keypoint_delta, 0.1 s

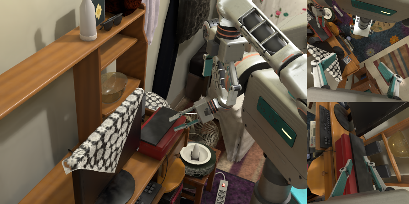R 168 1170 1438, -88 47 -12, -48 -84 26, 42. L 223 629 940, 0 100 0, 32 0 -95, 144. Camera 1307, 3 59 81, 100 -5 0

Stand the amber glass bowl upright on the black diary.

R498486513 L500500500
